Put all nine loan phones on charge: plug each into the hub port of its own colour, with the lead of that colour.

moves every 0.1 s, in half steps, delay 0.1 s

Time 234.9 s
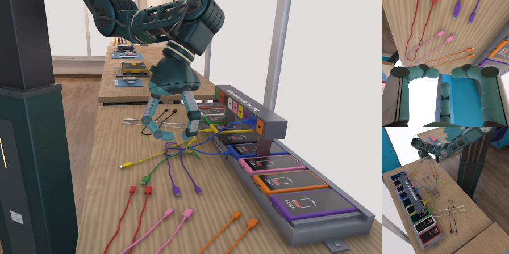C521 R506553386518594471598483505028t500478636i519511637m481511636e460499443

B500500539
B500500529
R499500498 B500500518
hold
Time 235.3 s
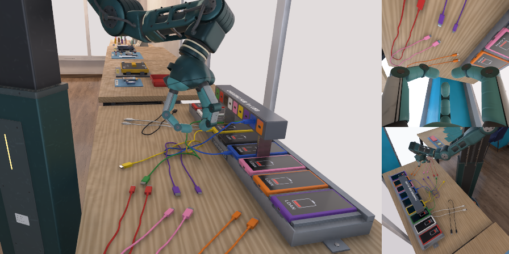C521 R512553395520594472598483514028t500478636i519511637m481511636e462499449

R497500497
hold
R500500500
hold
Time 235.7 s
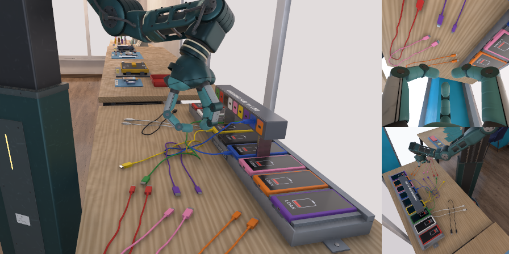C521 R512553395521594472598483514028t500478636i519511637m481511636e462499448

hold
R485520505495510491500
R469540513490524482500
R447556529485540476500
R434556540479554471500
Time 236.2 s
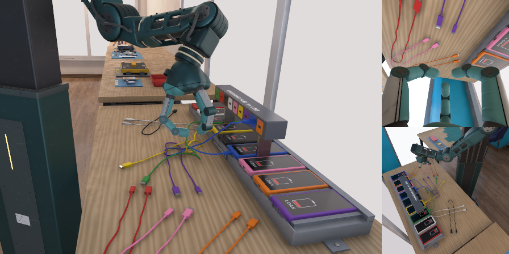C521 R508558396524591465597475504028t500478636i519511637m481511636e453508454

R423556552476562473500
R420552557475564477500
R420550557474566481500
R424554556479564488500
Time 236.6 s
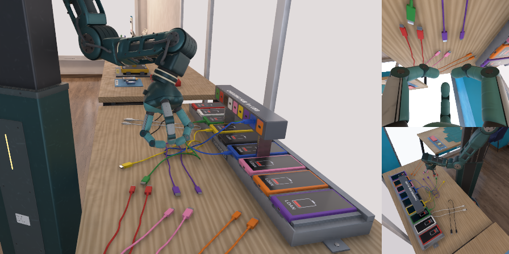C521 R492570407519578441584456469028t500478636i519511637m481511636e436520468

R442562546495548504500
R461570533512530517500
R481558517522516520500
R491542510521506518500
